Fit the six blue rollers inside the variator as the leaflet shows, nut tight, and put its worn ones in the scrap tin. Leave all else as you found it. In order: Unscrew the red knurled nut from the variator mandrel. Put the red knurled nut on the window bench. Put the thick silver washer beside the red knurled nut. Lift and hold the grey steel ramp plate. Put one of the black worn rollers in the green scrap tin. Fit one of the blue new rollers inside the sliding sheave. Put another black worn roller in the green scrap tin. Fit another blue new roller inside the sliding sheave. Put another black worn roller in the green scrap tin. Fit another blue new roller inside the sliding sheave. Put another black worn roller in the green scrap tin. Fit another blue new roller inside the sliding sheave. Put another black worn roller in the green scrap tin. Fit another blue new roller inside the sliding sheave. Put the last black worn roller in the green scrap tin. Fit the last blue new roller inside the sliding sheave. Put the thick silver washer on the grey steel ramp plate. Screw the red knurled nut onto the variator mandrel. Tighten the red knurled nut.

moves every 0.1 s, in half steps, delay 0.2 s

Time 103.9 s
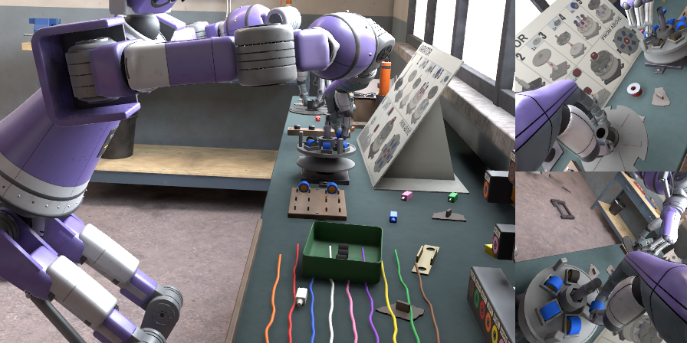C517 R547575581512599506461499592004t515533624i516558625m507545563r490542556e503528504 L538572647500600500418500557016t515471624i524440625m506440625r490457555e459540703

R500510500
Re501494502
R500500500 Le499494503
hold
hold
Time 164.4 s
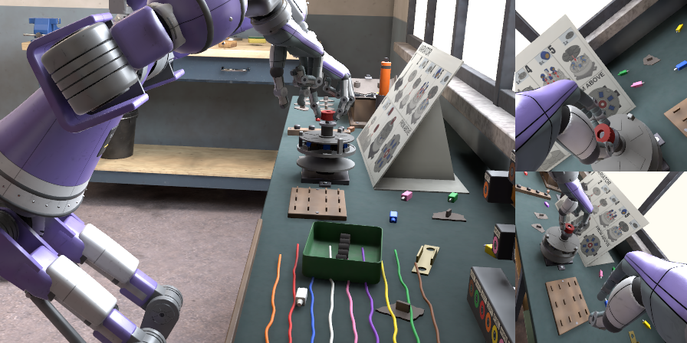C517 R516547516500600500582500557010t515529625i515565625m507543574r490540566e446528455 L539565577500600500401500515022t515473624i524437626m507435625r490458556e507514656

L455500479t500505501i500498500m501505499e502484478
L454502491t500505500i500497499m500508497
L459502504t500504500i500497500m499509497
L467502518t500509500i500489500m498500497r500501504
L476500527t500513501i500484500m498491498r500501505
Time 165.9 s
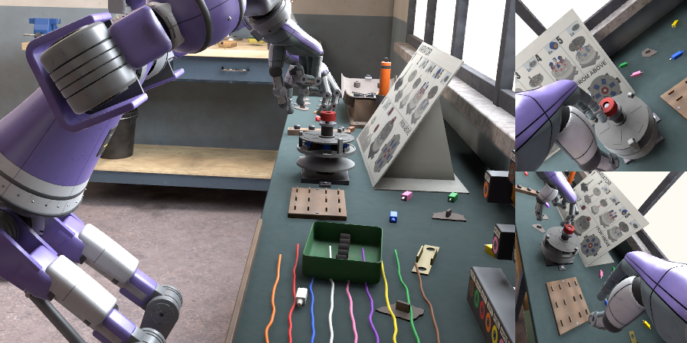C517 R516547516501600500582500557010t515529625i515565625m507543574r490540566e446528455 L530564585501600499401501516055t515490624i522428624m505412625r490460566e503514665

L517502464i503484500
L507500458i504492499
L496500463i503501500
L489500467i500507500
L480500472500502500500i499508500
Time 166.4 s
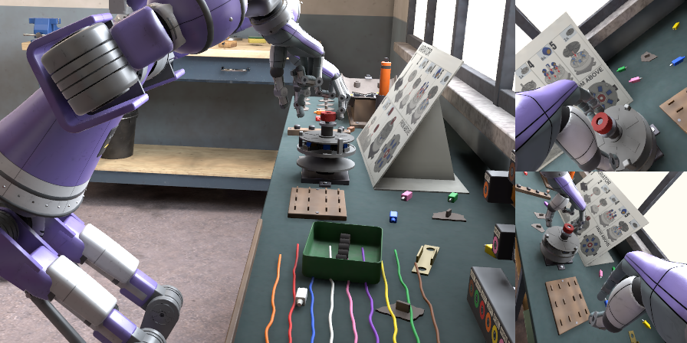C517 R516547516500600500582500557010t515529625i515565625m507543574r490540566e447528455 L534565577500600500401500515064t515490624i524408625m506415626r490460566e506514659

L474500478i499506500m501506499
L471500488m501508499
L471502502m500510499e496490497
L474502514m499510499
L478500526m498510499
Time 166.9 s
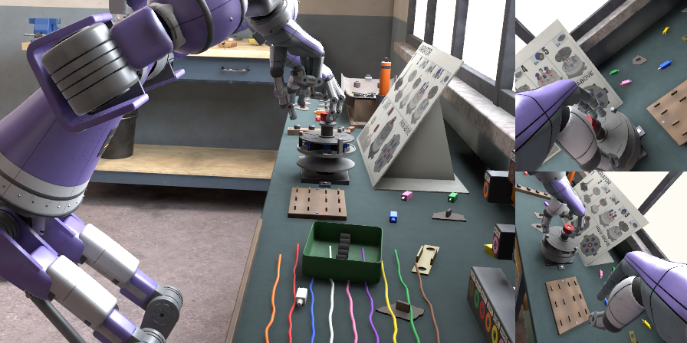C517 R516547516500600500582500557010t515529625i515565625m507543574r490540566e446528455 L529565572500600500401501516061t515490624i524416625m508411626r490460566e508513652

L487500534m498508499
L497502540m498504499
L507504542m498499500
L514504538m498496501
L522504531m498495502
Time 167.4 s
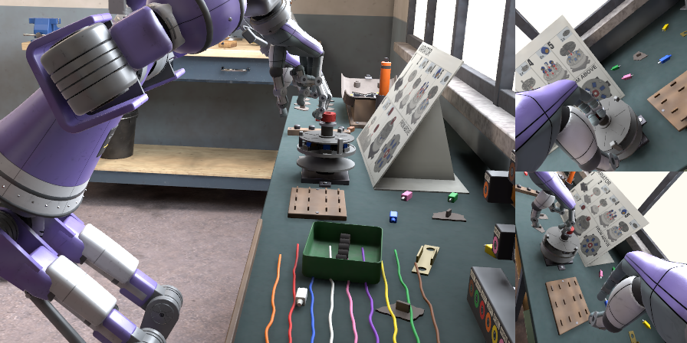C517 R516547516501600500582500557010t515529625i515565625m507543574r490540566e446528455 L525565577501600499401501517055t515490624i524416625m507424624r490460566e506512658

L528504526i499495500m499496501
L533504514i499491500m501497500
L532504501i500487501m501498500
L529504486i501484501
L525504475i503481500e511492474
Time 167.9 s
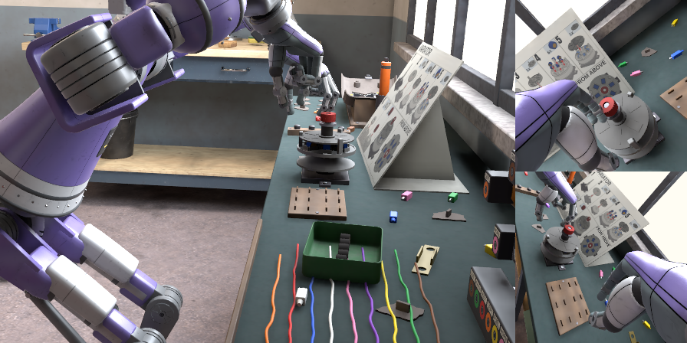C517 R516547516501600500582500557010t515529625i515565625m507543574r490540566e447528455 L530565585501600500401501516052t515490624i522428624m506418625r490460566e503515665

L517502464i503483499e514490467
L505500459i504492499
L496500463i502501500
L489500467i500508501m501500500
L480500472i500509501
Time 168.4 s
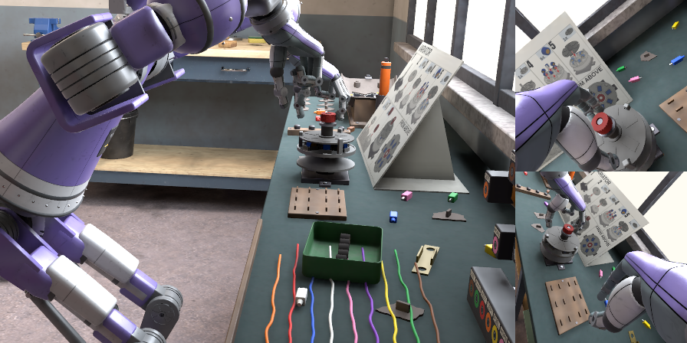C517 R516547516500600500582500557010t515529625i515565625m507543574r490540566e446528455 L534565578500600500401500516063t515490624i524407624m505415625r490460566e506514659

L474500478m502505499
L471500488m501508499
L471502502m500509499
L474502514m499510499
L478500526m498510499
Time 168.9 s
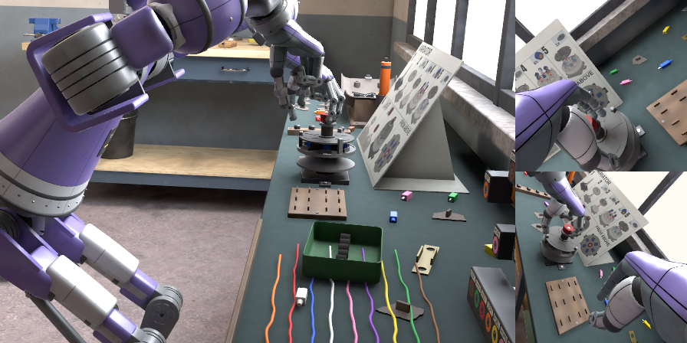C517 R516547516500600500582500557010t515529625i515565625m507543574r490540566e446528455 L529565572500600500401500516061t515490624i524416625m508412625r490460566e508513652

L487500534
L497502540
L507504542m498499501e483504536
L512504539m498496501e482502537
L520504532i499499500m498495501
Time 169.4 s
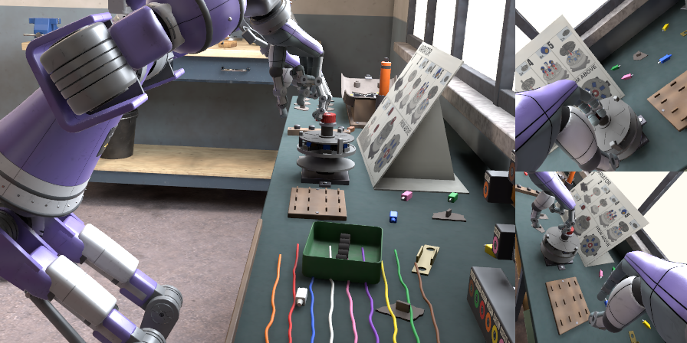C517 R516547516501600500582500557010t515529625i515565625m507543574r490540566e446528455 L525565578501600499401501517054t515490624i524417625m507424624r490460566e506513658

L528504526i498495500m499496501
L533504514i498492500m501496500
L533504502i499487500
L530504488i501484501
L525504475i502481500
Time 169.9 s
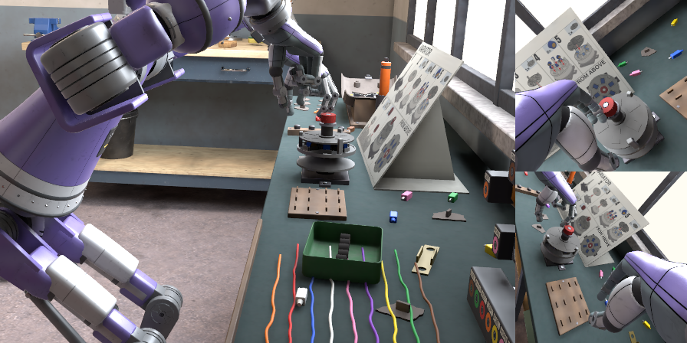C517 R516547516501600500582500557010t515529625i515565625m507543574r490540566e447528455 L530565584501600500401501516052t515490624i521428624m506417625r490460566e503514664

L515502465i504484500
L507500462
L501500477i503501500
L501500493i500507500
Li499508500
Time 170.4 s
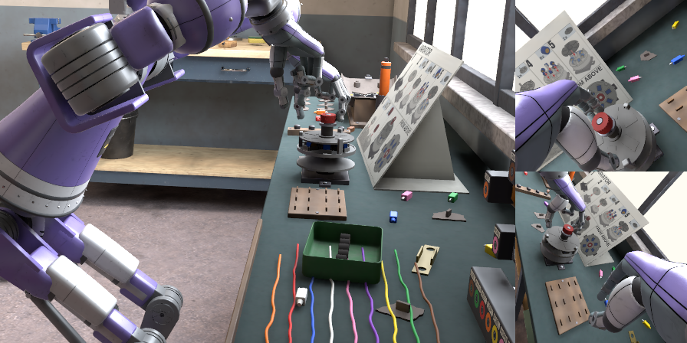C517 R516547516500600500582500557010t515529625i515565625m507543574r490540566e447528455 L534566578500600500401500516063t515490624i524408625m506416625r490460566e506515659

Lm501502500
L498500496i500503501m501502501
L493500488i500503501
L489500476m501503500
L483502473i500503500m501504500
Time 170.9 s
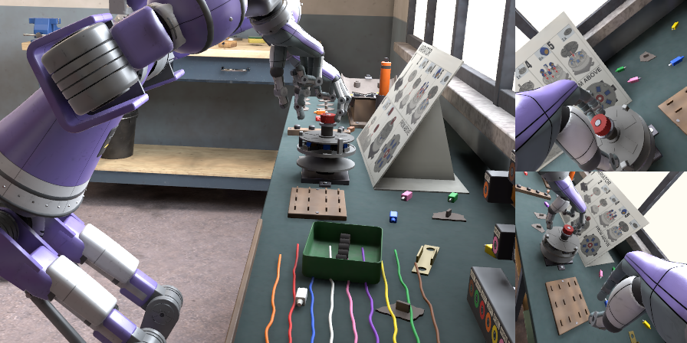C517 R516547516500600500582500557010t515529625i515565625m507543574r490540566e447528455 L534566577500600500401500516060t515490624i524415625m506415625r490460566e507515658

L477502478i500500499
L471502488m500507499e501490486
L472500499i500499500m500509499e497488495
L473500510m499510498
L476502515
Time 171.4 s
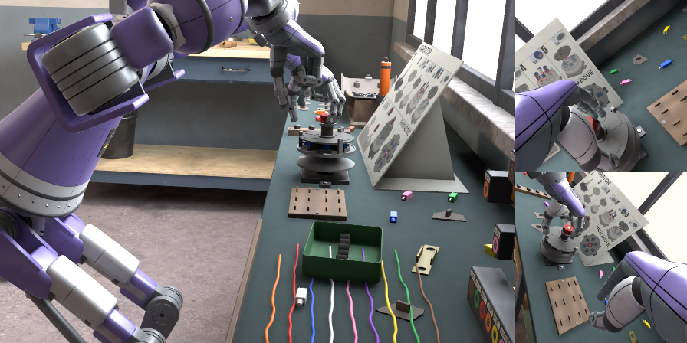C517 R516547516500600500582500557010t515529625i515565625m507543574r490540566e446528455 L530566572501600500401501516060t515490624i524417625m508412626r490460566e509513653

L476502506m498508499
L481502490501494502500m498504500
L508502468501482502500m498502500
L542500456500468500500m499497500
L565500476500460500500m500495501
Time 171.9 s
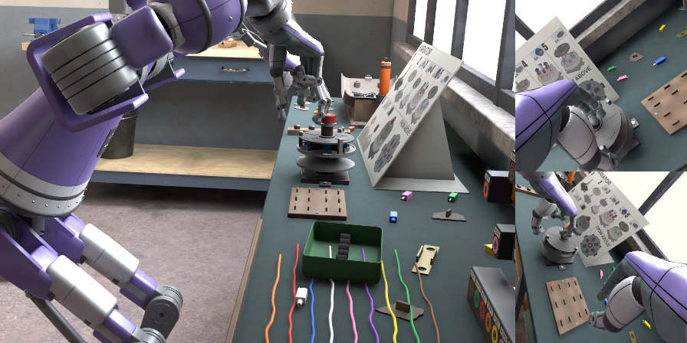C517 R516547516500600500582500557010t515529625i515565625m507543574r490540566e446528455 L524566572500600500401500514055t515490624i524417625m506422625r490460566e508512652

L568500511500460500500m500495501e504496477
L551500547500460500500
L527500563499462498500m500499500
L511500546499476498500
hold
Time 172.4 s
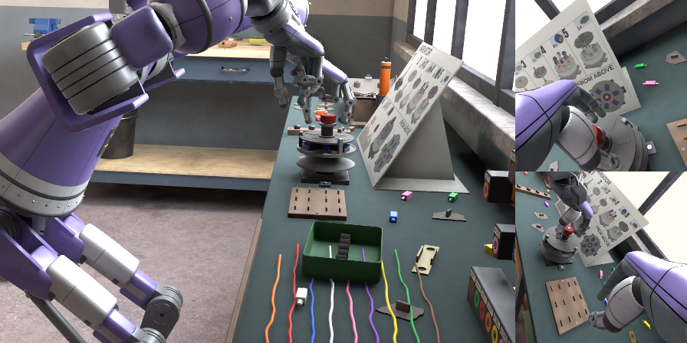C517 R516547516500600500582500557010t515529625i515565625m507543574r490540566e446528455 L538566573500600500402500479058t515490624i524417625m506417625r490460566e511511643

hold
hold
Lt500494500i500505500m500505500
hold
Li500505500m500505500
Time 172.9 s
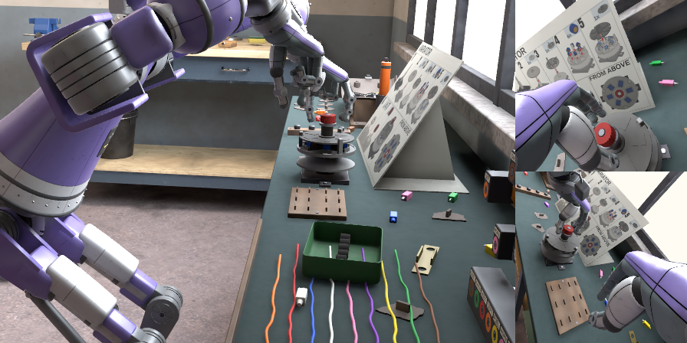C517 R516547516500600500582500557010t515529625i515565625m507543574r490540566e446528455 L539566577500600499404500473058t515489624i524417625m506417625r490460566e510512646

Lt499496500i500505500m500505500
Lt499496500i500505500m500505500
Li500505500m500505500
Lt500496500i500505500m500505500
Lt500496500i500505500m500505500
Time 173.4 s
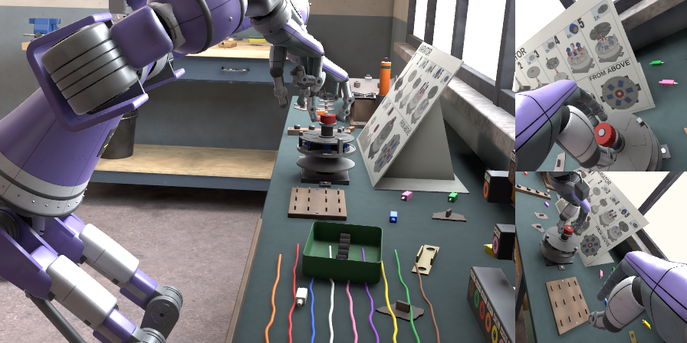C517 R516547516500600500582500557010t515529625i515565625m507543574r490540566e446528455 L539566577500600500404500473041t515482624i524426625m506426625r490460566e510511646

Lt500496500i500505500m500505500
Lt500496500i500505500m500505500
Lt500496500i500505500m500505500
Lt500496500i500501500m500505500
Lt500496500m500500499
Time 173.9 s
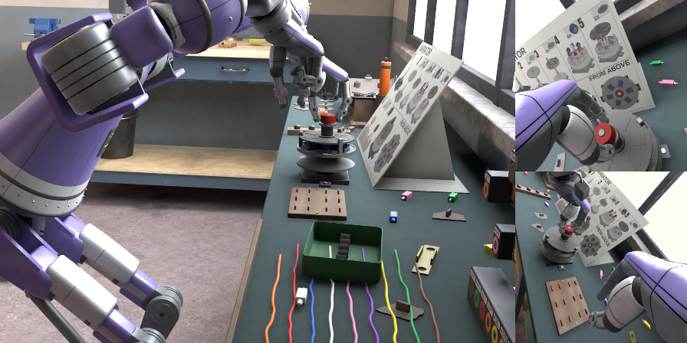C517 R516547516500600500582500557010t515529625i515565625m507543574r490540566e446528455 L539566577500600500404500473028t515476624i524433626m506433626r490460566e510511646

Lt500499500i500502499m500502499
Lt501489497i499509498m500507497r500500499
Lt502477493i498515496m500514495r500500497
Lt502477492
Lt502479493i498513496r500500497
L499500498500520500500t502476492i498514496m499512495r500500497
L499500498500558500500t502480493i498512496m500511495r500500497
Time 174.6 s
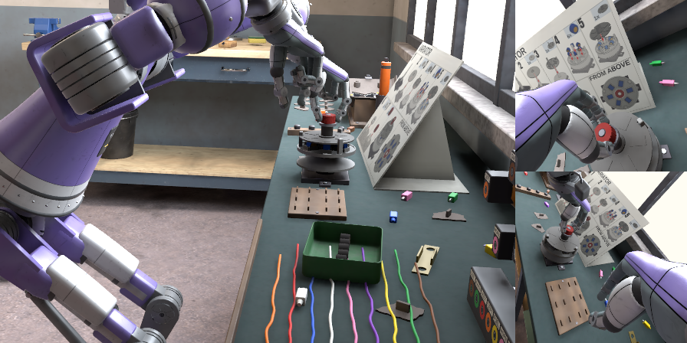C517 R516547516500600500582500557010t515529625i515565625m507543574r490540566e446528455 L539566577500600500404500473022t515472624i524435625m506436625r490460563e510511646

L500500500500588500500t503476492i498514496m500513495r500500497e480524577
L500500500500596500500t502480493i498512496m500511495r500499497
L499500498500582500500t502476492i498514496m500513495
L500500500500558500500t503473490i497515495m500514494r500499498e484520543
L499500498500536500500t502476492i498514496m500512495r500499498
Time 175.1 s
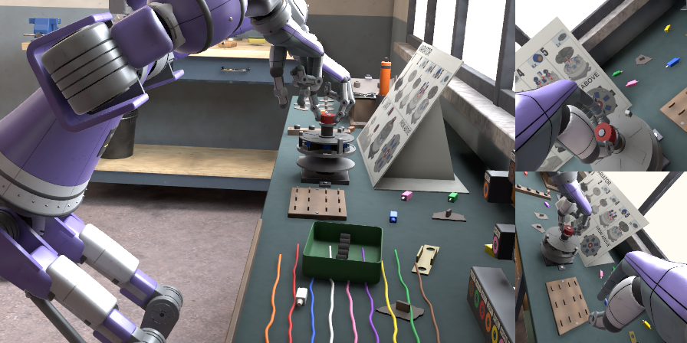C517 R516547516500600500582500557010t515529625i515565625m507543574r490540566e446528455 L539566577500600500403500524022t515472624i524435625m506436625r490460559e507516659

L499500498500528500500t501473490i497515495m499513494
L499500498500526500500t500470488i497517494m499514494r500499499
L499500498500526500500r500499499
L499500498500526500500
L499500498500528500500t498471488
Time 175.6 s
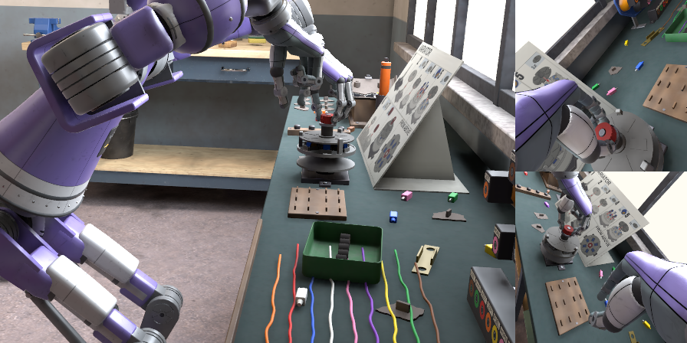C517 R516547516500600500582500557010t515529625i515565625m507543574r490540566e447528455 L539566577500600500420500560021t518472624i524435625m505437625r490458556e504520666

L499500498500528500500
L498500496500528500500e497502506
L498500496501524502500
L499500498501516502500t496471488m501513494
L499500498500512500500
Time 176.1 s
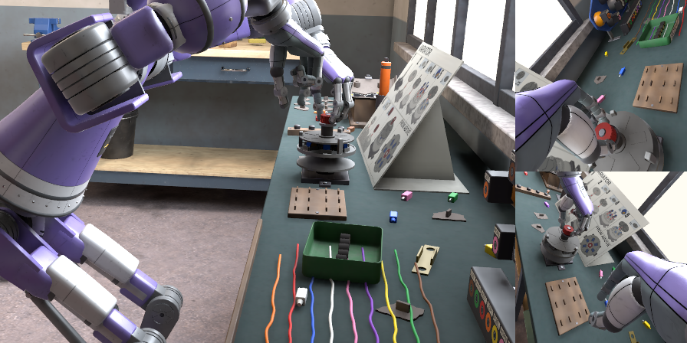C517 R516547516500600500582500557010t515529625i515565625m507543574r490540566e447528455 L539566577501600500436501577020t519472624i524435625m504437625r490457556e503522668

L499500498500510500500
L499500498500510500500
L499500498500510500500t493471488
L497500499501510502500
L499500498501510502500
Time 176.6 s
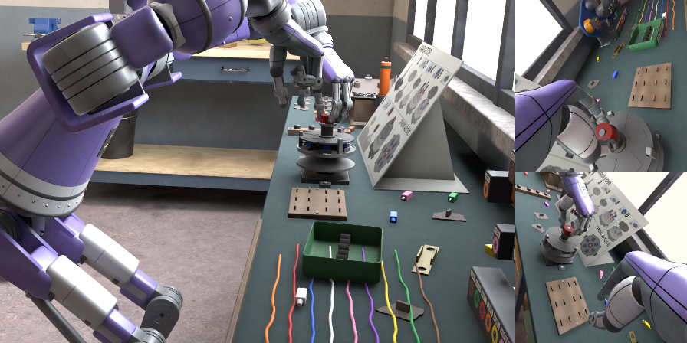C517 R516547516500600500582500557010t515529625i515565625m507543574r490540566e447528455 L539566577501600500444501583020t520472624i523435625m505438625r490457556e503523669

L499500498500510500500t491471488
L499500498500510500500
L499500498500510500500
L500500500500510500500t490471488i499515495
L500500500500510500500
